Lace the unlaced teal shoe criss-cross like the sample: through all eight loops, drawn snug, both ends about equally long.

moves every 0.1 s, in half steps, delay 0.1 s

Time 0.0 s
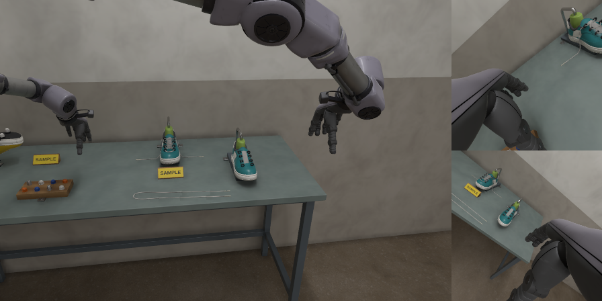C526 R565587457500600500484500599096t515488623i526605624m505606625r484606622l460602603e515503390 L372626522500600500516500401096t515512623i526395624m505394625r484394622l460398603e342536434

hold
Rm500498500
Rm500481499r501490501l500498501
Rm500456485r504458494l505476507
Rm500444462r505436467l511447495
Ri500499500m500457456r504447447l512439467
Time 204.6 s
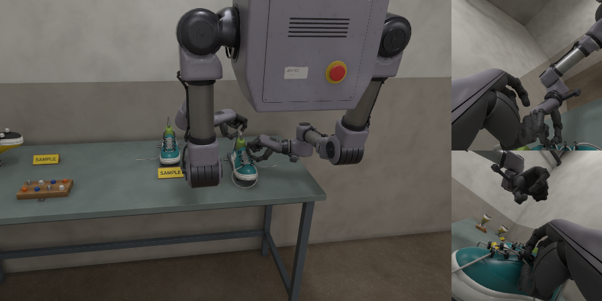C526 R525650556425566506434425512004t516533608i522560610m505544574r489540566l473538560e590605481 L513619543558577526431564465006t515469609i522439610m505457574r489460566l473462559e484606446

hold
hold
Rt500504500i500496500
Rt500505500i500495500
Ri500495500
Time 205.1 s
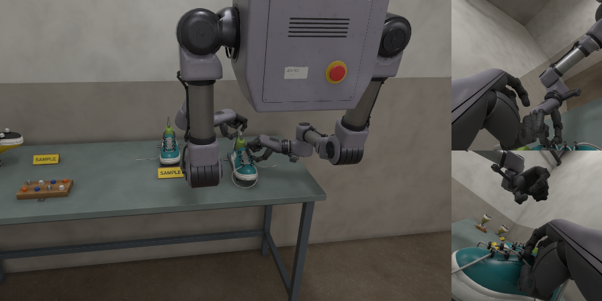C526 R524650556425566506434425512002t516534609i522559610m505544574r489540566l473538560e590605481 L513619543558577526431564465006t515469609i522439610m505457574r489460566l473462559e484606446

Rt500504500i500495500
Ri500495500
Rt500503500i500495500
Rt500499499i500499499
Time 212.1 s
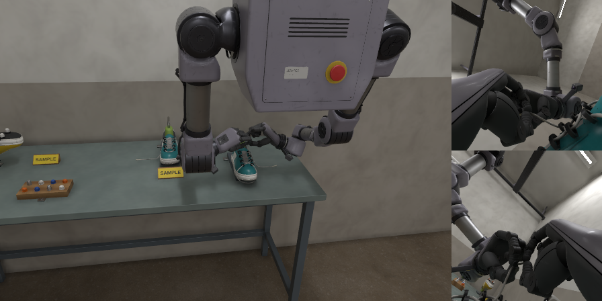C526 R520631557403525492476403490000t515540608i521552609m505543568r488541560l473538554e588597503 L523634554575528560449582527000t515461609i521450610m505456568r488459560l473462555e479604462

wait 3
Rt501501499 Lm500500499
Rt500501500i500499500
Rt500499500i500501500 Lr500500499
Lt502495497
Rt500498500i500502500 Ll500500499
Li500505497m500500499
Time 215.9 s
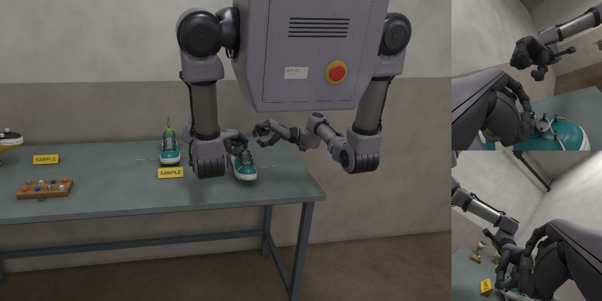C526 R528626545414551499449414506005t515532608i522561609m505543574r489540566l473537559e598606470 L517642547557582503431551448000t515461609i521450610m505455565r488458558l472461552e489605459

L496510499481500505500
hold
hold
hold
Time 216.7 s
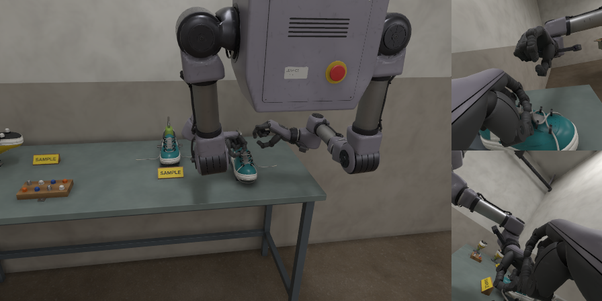C526 R528629544415553500447415504005t515532608i522561609m505543574r489540566l473537559e598606470 L516645548555583490432537437000t515461609i521451610m505455565r488458558l472461552e489604462

R509534488507498494500 L499504513478486500500
R508534490507498494500 L500504511491496501500
R508536490507498492500 L498502510505504504500
R508534490507498492500 L497502507514508503500
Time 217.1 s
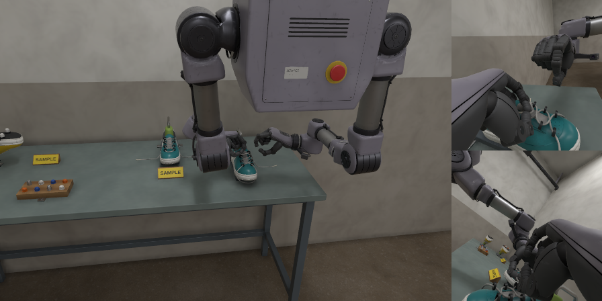C526 R530637542418557502443418499005t515532608i522561609m505543574r489540566l473537559e598606470 L515645550554583486434532432000t515461609i521451610m505455565r488458558l472461552e490604465

R508534490505498493500 L499502508514510501500
R508534490505500493500 L499504508510508502500
R508534490507500494500 L500502506508504501500
R509534488507498494500 L501502503515504500500
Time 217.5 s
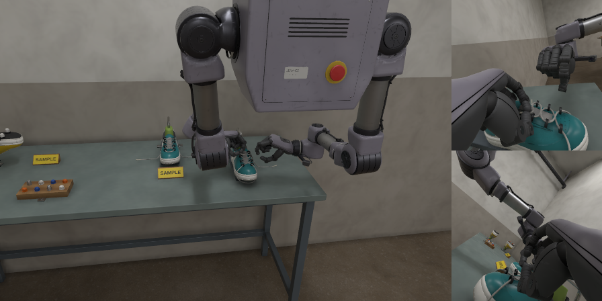C526 R532644540420560504439421495005t515532608i522561609m505543574r489540566l473537559e599606469 L515646552553584490431536438000t515461609i521451610m505455565r488458558l472461552e489603466

R507534488506498491500 L501502503527502498500
R508534490506498491500 L502502505537496499500
R508532490507498494500 L503502503540488501500
R507520494 L504502501528490500500
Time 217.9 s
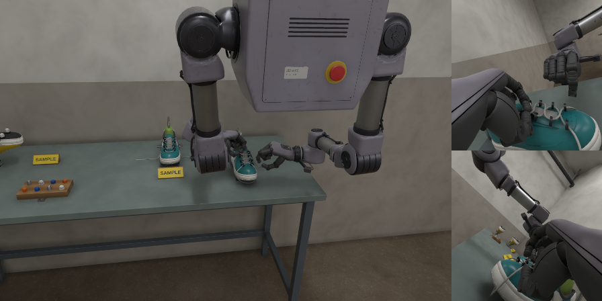C526 R534652538423564506436424491005t515532608i522561609m505543574r489540566l473537559e599606469 L516646554553584512432551447000t515461609i521451610m505455565r488458558l472461552e489605460

R501506498501500498500 L502502501511496500500
hold
hold
hold
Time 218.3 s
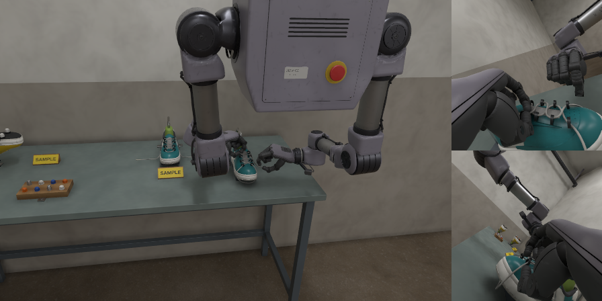C526 R534652538424565506435424491005t515532608i522561609m505543574r489540566l473537559e598606469 L516646554553583517433553448000t515461609i521451610m505455565r488458558l472461552e490605459

hold
Lt502495497i500503497l500500501
Lt501501499i500496499m500501504r500501504l500501504
Lt501507499i501489500m500501508r500502507l501502506
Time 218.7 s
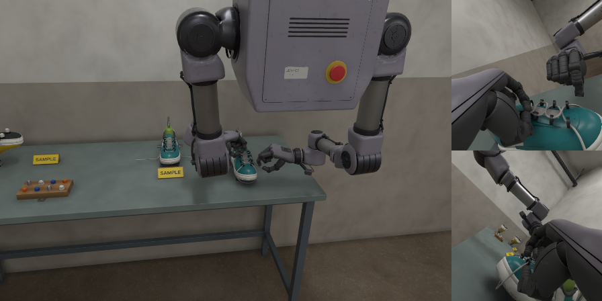C526 R534652538424565506435424491005t515532608i522561609m505543574r489540566l473537559e598606469 L516646554553583517433553448000t515460608i521449609m505456566r488458558l472461553e490605459

Lt501509500i501488501m500501508r500502507l501502506
Lt500508500m500500506r500501505l500501504
Li500496500
hold
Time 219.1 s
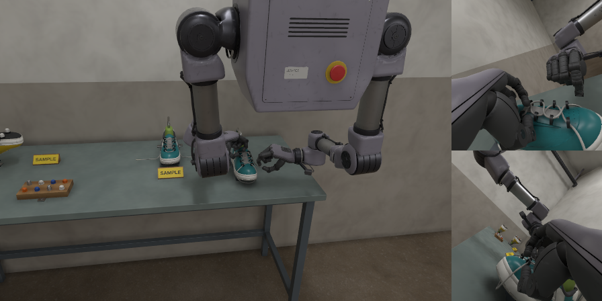C526 R534652538424565506435424491005t515532608i522561609m505543574r489540566l473537559e598606469 L516646554553583517433553448007t515469608i522438610m505457574r489460566l473463559e490605459

hold
L498496499
L496492499
L490488498501502498500
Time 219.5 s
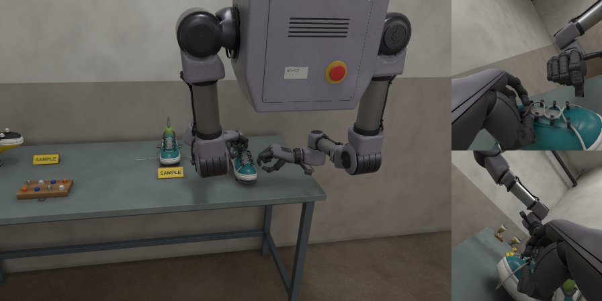C526 R534652538424565506435424491005t515532608i522561609m505543574r489540566l473537559e598606469 L516646554553583517433553448008t515470608i522438609m505457574r489460566l473463559e489605458

L482482502504504495500
L476484508509508488500
L475494514514512482500
L477502521515514478500
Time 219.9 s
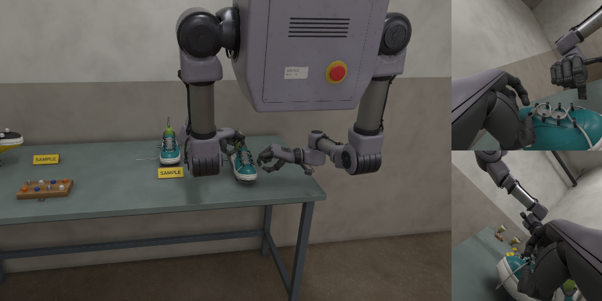C526 R534652538424565506435424491005t515532608i522561609m505543574r489540566l473537559e598606469 L511643555560578519435561455008t515470608i522438609m505457574r489460566l473463559e481605461

L478506524516514476500
L479506522516514476500
L479508522516514476500
L485506518511510483500
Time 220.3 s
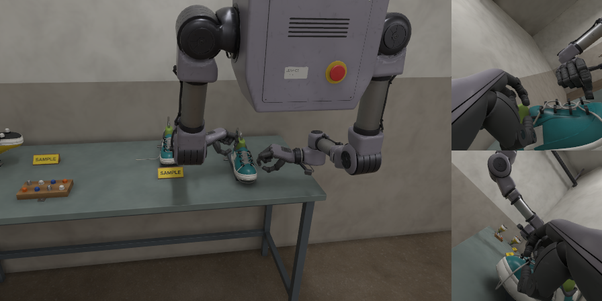C526 R534652538424565506435424491005t515532608i522561609m505543574r489540566l473537559e598606469 L507644560575564520443576470008t515470608i522438609m505457574r489460566l473463559e471601474

L492500510506504491500
hold
hold
R500500500503500499500t500499500 L503502499498498499500t500499500
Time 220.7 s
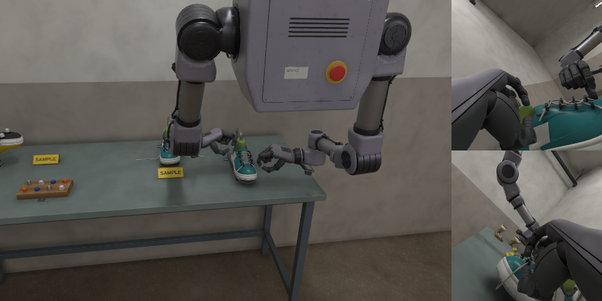C526 R534652538424565506435424491005t515532608i522561609m505543574r489540566l473537559e598606469 L506644561577560520445579473008t515470608i522438609m505457574r489460566l473463559e469599478

R503504497517498496500t500497500i500503500 L505504498484490492500i500501500
R506508491533496493500 L511508494468482483500
R509510488540494492500 L513510490461476480500
R508508490540494490500 L514510492461476478500
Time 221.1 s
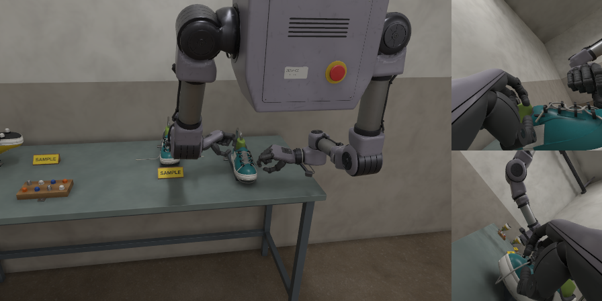C526 R535654537426566517433431475009t515529608i522564610m505543574r489540566l473537559e599606466 L508645560581556518457577453007t515469608i522438609m505457574r489460566l473463559e471601472

R507508492540494490500 L517514496463478479500
R507506492540492490500 L520514497470482484500
R509504493540492490500 L520512499482488491500
R509502493540492490500 L516510502
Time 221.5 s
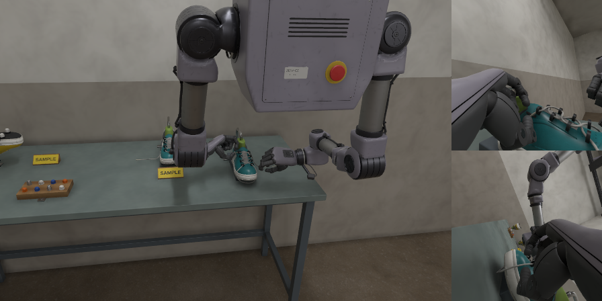C526 R537655536430563533430447452010t515529608i522564610m505543574r489540566l473537559e599606461 L513647559585550517474569432007t515469608i522439609m505457574r489460566l473463559e475603467

R509500495540492492500 L510508502
R508500497536492490500 L507504503500500500500
R506502496522494494500
Lt500500501
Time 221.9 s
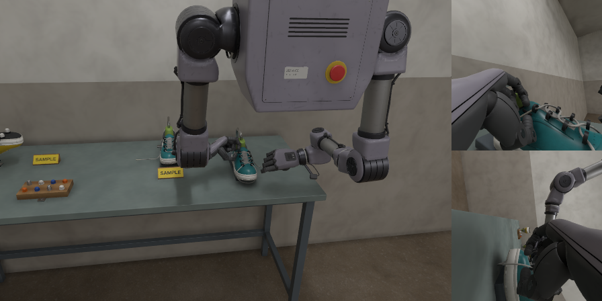C526 R539655535431558544430465437010t515529608i522564610m505543574r489540566l473537559e599606457 L514648560585550518474568432006t515468607i522439609m505457574r489460566l473463559e475603468

R502500501
R502500501500500500500
hold
Lt500500501i500502500
Lt500496501i500505500
hold
